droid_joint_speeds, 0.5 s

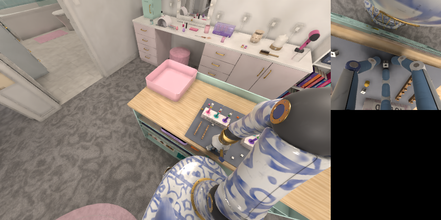R joints -26 17 -17 146 16 17 -83, 319 45 26, 1 0 -100, 22 98 0, 29, tips 0 -22 147, 20 11 147, -19 11 147. Torso joints 504. Base. Camera -1 190 716, 47 31 -83, 55 -83 0

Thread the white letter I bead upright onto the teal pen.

[0.00, 0.00, 0.00, 0.00, 0.00, 0.00, 0.00, 0.91, 0.000, 0.017, 0.000, -0.018, -0.010, 0.000, 0.014, -0.010, 0.000, 0.000, 0.000, 0.000, 0.000]
